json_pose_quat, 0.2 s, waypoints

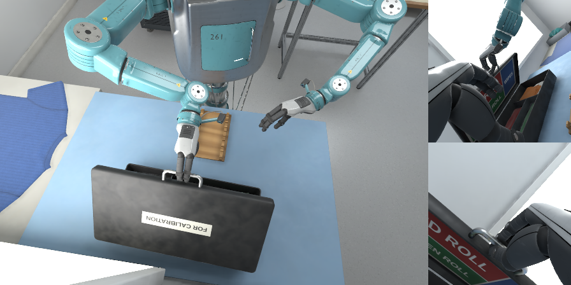R 606 -227 1126, 62 -23 -75, 70 -27 66, 0, tips 17 46 121, 20 54 124, 5 51 122. L 469 71 1078, 16 -57 -81, -22 78 -59, 70, tips 15 -5 124, 21 -89 125, 4 -89 126. Base. Camera 802 -210 1683, -45 12 -89, 20 98 3
{"right": {"position": [0.606, -0.227, 1.126], "rotation": [0.291, 0.769, 0.532, 0.203], "gripper": 0.000, "thumb": [0.017, 0.046, 0.121], "index": [0.020, 0.054, 0.124], "middle": [0.005, 0.051, 0.122]}, "left": {"position": [0.469, 0.071, 1.078], "rotation": [0.041, -0.128, 0.942, -0.306], "gripper": 0.070, "thumb": [0.015, -0.005, 0.124], "index": [0.021, -0.089, 0.125], "middle": [0.004, -0.089, 0.126]}, "base": [0.000, 0.000, 0.000]}

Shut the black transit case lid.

{"right": {"position": [0.585, -0.221, 1.113], "rotation": [0.297, 0.770, 0.526, 0.206], "thumb": [0.020, 0.069, 0.109], "index": [0.020, 0.036, 0.116], "middle": [0.005, 0.046, 0.120]}, "left": {"position": [0.467, 0.071, 1.078], "rotation": [0.042, -0.127, 0.942, -0.306], "gripper": 0.069}}
